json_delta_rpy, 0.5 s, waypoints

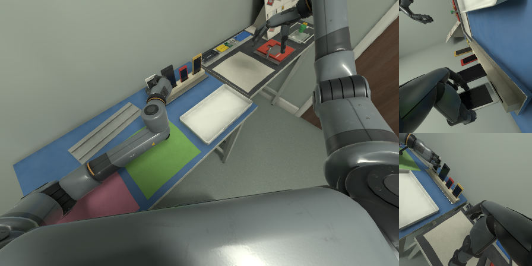R 689 -370 194, 1 1 -100, 55 83 2, 96, tips 17 -13 122, 29 106 123, 6 107 125, -18 107 121. L 623 114 107, 78 56 -29, -61 78 -15, 30, tips 17 -14 123, 26 -75 125, 6 -45 63, -13 -42 57. Base. Camera 117 -9 542, 50 -7 -86, -13 -99 0

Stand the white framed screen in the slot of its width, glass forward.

{"right": {"position": {"x": 0.1, "y": 0.0, "z": -0.1}, "thumb": {"thumb_x": -0.1, "thumb_y": 0.1, "thumb_z": 0.0}, "ring": {"ring_x": 0.0, "ring_y": -0.1, "ring_z": 0.0}}, "left": {"position": {"x": 2.5, "y": 1.7, "z": -6.3}, "rotation": {"roll": 0.0, "pitch": 0.1, "yaw": 0.5}, "grip": 0.15, "thumb": {"thumb_x": 2.8, "thumb_y": -17.0, "thumb_z": -2.1}, "index": {"index_x": -1.0, "index_y": 15.8, "index_z": -3.2}, "middle": {"middle_x": 0.0, "middle_y": 0.5, "middle_z": 0.6}, "ring": {"ring_x": 0.1, "ring_y": 0.0, "ring_z": -0.1}}}
